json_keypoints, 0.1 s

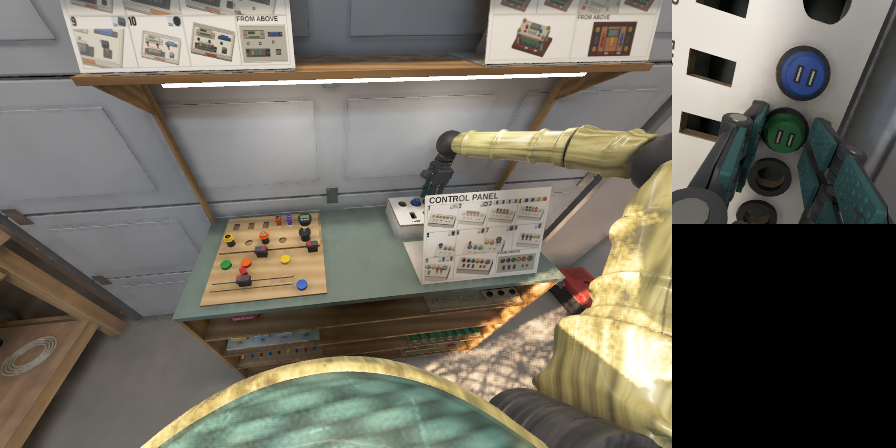R 804 -532 948, 0 1 -100, 100 -7 0, 39. Base. Head -10 44. Camera 132 -15 1518, 71 -12 -69, -17 -98 0
{"arm": {"points": [803.5, -532.7, 1068.2, 774.5, -529.7, 948.1, 833.0, -534.0, 948.3]}, "base": [0.0, 0.0, 0.000], "head": [-0.174, 0.767]}

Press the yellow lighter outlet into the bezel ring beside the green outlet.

{"arm": {"points": [802.1, -519.9, 1081.4, 773.2, -517.1, 961.3, 831.6, -521.3, 961.4]}, "base": [-0.1, 0.0, 0.000]}
